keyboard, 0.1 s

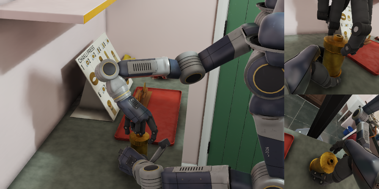R 8 592 919, 0 100 0, 88 0 -47, 74, tips 15 2 124, 24 91 125, 6 91 126, -10 40 66, -21 39 60. L 11 686 921, 26 61 75, 84 23 -49, 58, tips 15 -9 125, 21 -81 125, 4 -85 125, -12 -81 121, -27 -80 109. Base. Camera 1511, 1 44 90, 100 -3 0

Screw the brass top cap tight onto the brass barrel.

R> f2 q4 L> x15
